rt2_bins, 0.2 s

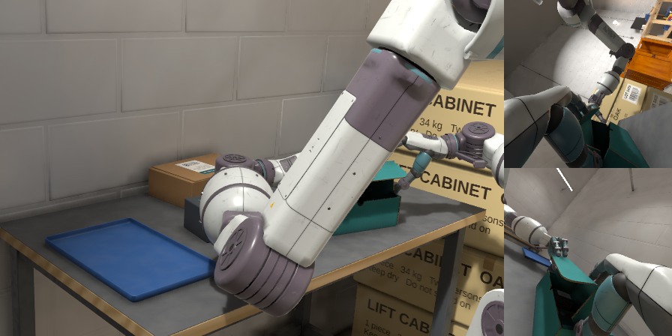R 624 -52 128, 19 64 -74, 16 73 67, 86, tips 20 5 153, 30 112 154, 6 112 154. L 539 140 131, 49 -71 -50, 28 67 -69, 86, tips 20 -6 153, 30 -113 154, 6 -112 154. Base. Camera -784 747 571, 92 -29 -27, -29 -96 6

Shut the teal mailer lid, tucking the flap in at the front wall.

0 128 128 128 127 126 128 60 129 126 129 128 129 128 128 129 128 128 124 126 151 132 127 39 128 129 128 128 128 128 128 127 128 128 128 128
